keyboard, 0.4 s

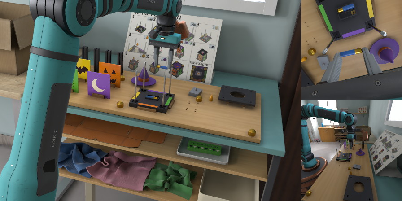R 77 462 1263, 1 100 0, -94 1 35, 43. Camera 607, 3 44 90, 100 -7 0

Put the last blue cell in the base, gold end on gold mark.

> a19 f48 s42 q3 x6
